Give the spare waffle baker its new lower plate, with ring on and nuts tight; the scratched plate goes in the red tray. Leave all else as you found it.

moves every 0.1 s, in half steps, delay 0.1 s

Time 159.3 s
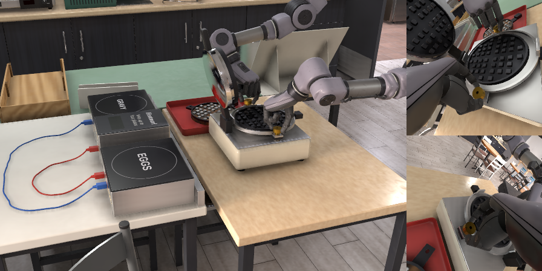C526 R539652626499600499592500461013t515527624i522567626m505544573r489540565l473537559e582583663 L557652570501600500594500465012t514473624i522434626m505456573r489460566l473463559e659606564

R500500502502520498500t501511497i499488496m500500498r500500498l500501498 L500500500500518500500t503479493i498520492
R498500502502574500500t502519494i499482493m500500497r500500497l500500497 L498500502500570500500t503483495i499516494m500500497r500500497l500500498
R495500503502608500500t503521493i499480492m500500497 L498500502500602500500t504483495i498517494m500500497r500500497l500500498
R497500505500622500500t504521493i498480492m500500497r500500497l500500498 L497500504500614502500t505481494i499519493m500500497l500500498
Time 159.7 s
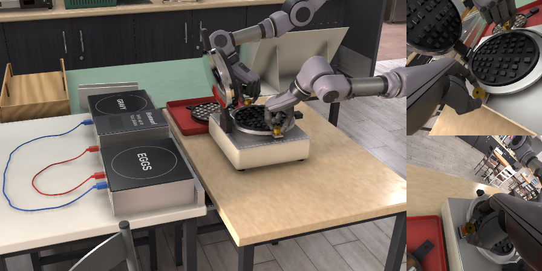C526 R539652626500600500587500450009t514530624i522564625m505544572r489540564l473538558e585586666 L557652570500600500589500454009t513470624i522436625m505456570r489460562l473463557e656606562

R497500505498622500500m500500497r500500497l500500498 L499500504500614500500t504479494i498520493m500500497r500500497l500500498
R499500504498620500500t506520494m500500497l500500498 L499500504500612500500m500500497r500499497l500500498
R499500504498622500500m500500497r500500497l500500498 L499500504500614498500t504480493m500500497l500499498
R501500504500622500500 L501500504500614498500
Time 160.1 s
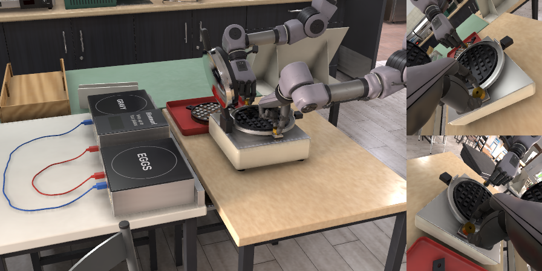C526 R538652627500600501519501402008t512531624i522563625m505544568r489540561l473537555e603598678 L556652570499600500528500404009t513470624i522436625m505456567r489460559l473462554e638600555

R502498502500622500500t507520493i498482493m500500497r500501497l500501498 L504500503500614498500t505481494i499518493m500499497r500499498l500499498
R504498501500618502500t507519494m500500497l500501498 L504500503500610500500t505483495i499517494
R502498500497590504500t508518494i499483494r500501498l500501498 L504500501500582500500t504485496i499514495r500499499l500499498
R502498498497548504500 L504500499498544498500t502487496i499512496r500498499
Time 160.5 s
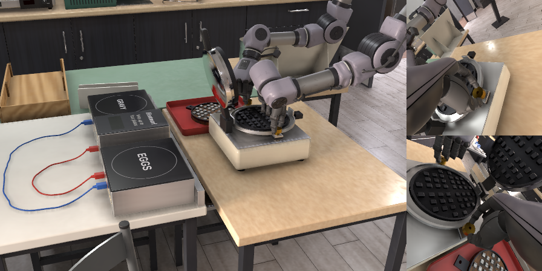C526 R538652628501600501439502421008t511531624i522563625m505544565r488541557l473538553e622605682 L556652571499600501451500413010t515471624i522436625m505455563r488458556l473461552e617588556

Rt509517495i499484495m500501498r500501499l500501499 L505500497498512498500t501488497i499510497l500499499
Ri499485495r500502499l500501499 Lt501486496i499512496l500499500
Rt509515496i499487496 Lt501484495i499514495
Rt504507498i499494498m500500501r500500501 Lt501492498i500507498
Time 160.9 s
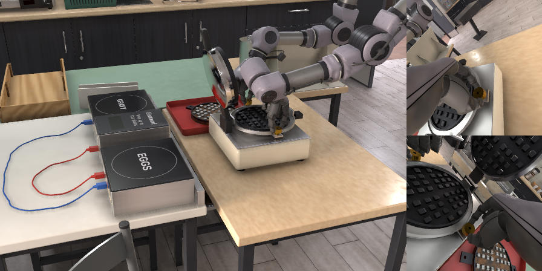C526 R538652628500600500424500435008t511530624i522562625m505545563r488542556l472539552e627606682 L556652572500600501435501424011t516472624i522436625m505455563r488457555l472460551e613585557

R503500495t500501500i500500499m500499501r500499501l500499501 L501502496t501500500i500499500l500501500
R506500493500476500500t499500500i500501500 L499502494498472500500t501500500
R504500493500440500500t501500500r500499500 L499502494498432500500t501501500i500499500
R501500494500414498500t502500500i500501500 L499504494500406500500
R501500496498406498500t502500500i500501500 L499502496500398502500t500502500i500499500
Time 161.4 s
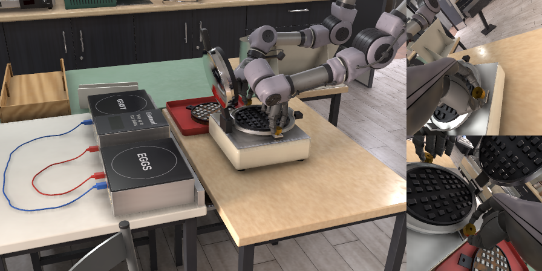C526 R539652627500600500439500421012t509528624i522565625m505544563r488542557l473539552e623605682 L556652571501600500453500412014t516473624i522434626m505455563r488457555l472461551e617588555

R498500498498404500500t501498500i500503500 L499500496500394502500t500502500i500498500
R498500498498404500500t503501500i500502501m500500503r500499502l500500502 L498500498500394502500t499499500i500499500m500501503r500501502l500500502
R498498498500428500500t504502500i500497500m500500511r500499509l500499507 L498500498502420500500t499495500i500501500m500501512r501503511l501502509
R498498498500466500500t504506499i500496499m500500510 L498498498502460502500t500495499i500505499m500501511r501503510l500501508
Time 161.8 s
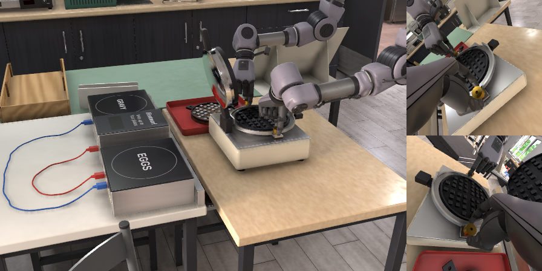C526 R539653627500600500502500400015t512526624i522567625m505544564r488541557l473539553e608600680 L556653570501600499523499403016t516474624i522432626m505455563r488457556l472461551e636599555

Rt502514497i499490497m500500505r500500504l500500503 Lt500490497i499512497m500500505r500502505l500501504
Rt502520494i499485494m500500497r500501498l500500498 Lt501483495i498518494m500500497r500499498l500499498
R500500500500516500500t502521494i499485495m500500497r500500497 L500500500500516500500t502480494i499520493m500500497r500500497
R500500498500538500500t503521494i499484494m500500497r500500497l500500498 L500498500500540500500t502480494m500500497r500500497
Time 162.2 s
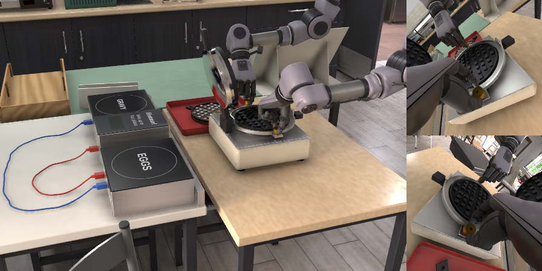C526 R539652627500600500517500401011t514528624i522564625m505544572r489540564l473538558e604599679 L556653570500600500540500408010t515470624i522436625m505456572r489460563l473462558e641601555

R500498500500552500500t503522493i498483493m500500497r500500497l500500498 L500498502500558500500i498520493m500500497r500500497l500500498
R500498500500556500500t505522493l500500498 L502500502500562500500l500500498
R498498500500558500500m500500497r500501497l500500498 L502500500500562500500m500500497r500499497
R498498500500558500500t507514496i499490497m500500497r500501497l500501498 L502500500500562498500m500500497r500499497l500499498
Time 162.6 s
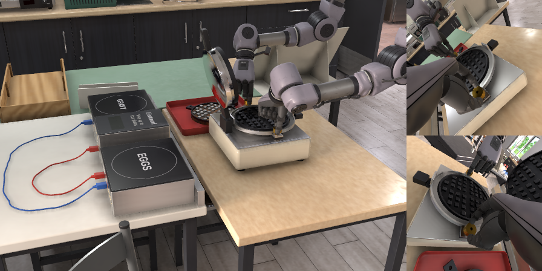C526 R539652627500600500485500401009t511529624i522562624m505544568r489541560l473538555e612602682 L556653571499600500506500400009t515470624i522436625m505456568r488459560l473462555e631597554

R500498500500558502500t508512497i499492498m500500497l500501498 L502500500500562498500
R500498500500558502500t509514496i499490497m500500497r500501498l500501498 L504500501500564500500m500500497r500499498l500499498
R502500500500558500500t509516496i499487496m500501498 L507500497498564500500
R504500499500558500500t509518495i499485495r500501499l500501499 L507500495498562498500t502483494i498518493m500499498r500499499l500499498
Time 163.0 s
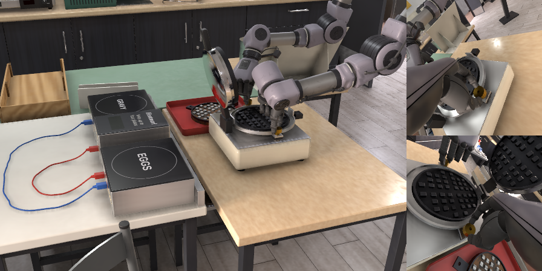C526 R538652627500600500446500416009t511530624i522563625m505544564r488542557l473539552e621605683 L555652572499600501463501407008t515469624i522436625m505456564r488458557l472461553e620590555

R504500499500544500500t509520494i499482493m500501499 L507500495498546498500
R507500495498520500500l500501499 L505500495498522500500t501484495i499517494
Rt510517495i499484494
Rt510516495i499486495
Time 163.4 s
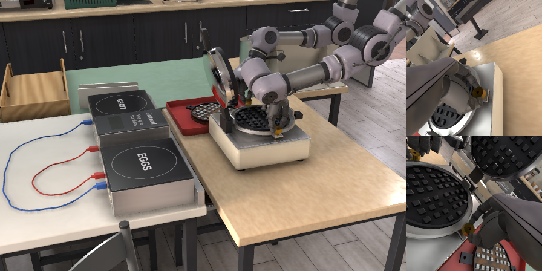C526 R538652628499600500424500435007t510532623i522562624m505545563r488543556l472540551e627606682 L556652572500600501436501423009t516470624i522436625m505455563r488457556l472460551e613585556

R503500496500500500500t510515495i499487495
hold
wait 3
Rt505508498i499493498 Lt500491497i499509497
R508500491t501501500i500499500 Lt500499500i500501500
